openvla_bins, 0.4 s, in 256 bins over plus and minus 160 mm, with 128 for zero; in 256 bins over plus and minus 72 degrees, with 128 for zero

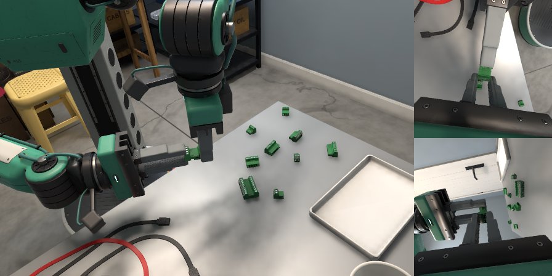R -46 29 535, 98 -20 6, 11 75 65, 14. L -3 18 535, 6 76 65, -14 -64 76, 20. Camera 473, -12 -76 -64

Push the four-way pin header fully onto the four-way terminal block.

128 128 128 128 128 128 0 120 129 129 126 119 122 1
